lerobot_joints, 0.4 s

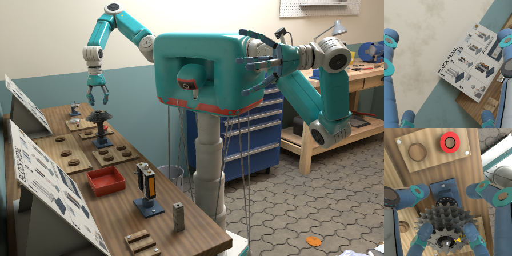R joints 42 124 -64 141 97 -56 -67, 225 -457 1041, 1 0 -100, -13 99 0, 58, tips 0 -36 123, 35 0 123, 0 36 123, -35 0 123. L joints 8 45 43 125 -70 75 -115, 371 368 1286, 63 -78 -7, -78 -62 -5, 126, tips 0 73 123, 73 0 123, 0 -73 123, -73 0 123. Torso joints 542. Base. Camera 1057 740 1397, -74 -58 -34, -61 79 -2
{"right_j1.pos": 41.5, "right_j2.pos": 124.4, "right_j3.pos": -64.5, "right_j4.pos": 140.6, "right_j5.pos": 97.1, "right_j6.pos": -56.0, "right_j7.pos": -66.7, "right_grip.pos": 46, "right_thumb_x.pos": 0.0, "right_thumb_y.pos": -35.8, "right_thumb_z.pos": 122.6, "right_index_x.pos": 35.2, "right_index_y.pos": 0.0, "right_index_z.pos": 123.0, "right_middle_x.pos": 0.0, "right_middle_y.pos": 35.5, "right_middle_z.pos": 123.1, "right_ring_x.pos": -35.3, "right_ring_y.pos": 0.0, "right_ring_z.pos": 123.3, "left_j1.pos": 8.3, "left_j2.pos": 44.6, "left_j3.pos": 43.4, "left_j4.pos": 124.6, "left_j5.pos": -70.2, "left_j6.pos": 75.1, "left_j7.pos": -114.9, "left_grip.pos": 100, "left_thumb_x.pos": 0.0, "left_thumb_y.pos": 72.7, "left_thumb_z.pos": 123.1, "left_index_x.pos": 72.8, "left_index_y.pos": 0.0, "left_index_z.pos": 123.1, "left_middle_x.pos": 0.0, "left_middle_y.pos": -72.8, "left_middle_z.pos": 123.1, "left_ring_x.pos": -72.8, "left_ring_y.pos": 0.0, "left_ring_z.pos": 123.1, "t1.pos": 541.5, "forward.pos": 0.0, "left.pos": 0.0, "turn_left.pos": 0.0}

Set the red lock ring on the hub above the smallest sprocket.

{"right_j1.pos": 35.3, "right_j2.pos": 124.7, "right_j3.pos": -73.1, "right_j4.pos": 138.9, "right_j5.pos": 88.2, "right_j6.pos": -45.4, "right_j7.pos": -91.8, "right_grip.pos": 47, "right_thumb_x.pos": 0.0, "right_thumb_y.pos": -36.2, "right_thumb_z.pos": 122.6, "right_index_x.pos": 36.6, "right_index_y.pos": 0.0, "right_index_z.pos": 123.3, "right_middle_x.pos": 0.0, "right_middle_y.pos": 37.0, "right_middle_z.pos": 123.4, "right_ring_x.pos": -37.0, "right_ring_y.pos": 0.0, "right_ring_z.pos": 123.6, "left_j1.pos": 8.3, "left_j2.pos": 44.6, "left_j3.pos": 43.5, "left_j4.pos": 124.6, "left_j5.pos": -70.2, "left_j6.pos": 75.1, "left_j7.pos": -114.9, "left_grip.pos": 100, "left_thumb_x.pos": 0.0, "left_thumb_y.pos": 72.7, "left_thumb_z.pos": 123.1, "left_index_x.pos": 72.8, "left_index_y.pos": 0.0, "left_index_z.pos": 123.1, "left_middle_x.pos": 0.0, "left_middle_y.pos": -72.8, "left_middle_z.pos": 123.1, "left_ring_x.pos": -72.8, "left_ring_y.pos": 0.0, "left_ring_z.pos": 123.1, "t1.pos": 541.5, "forward.pos": 0.0, "left.pos": -0.1, "turn_left.pos": 0.0}
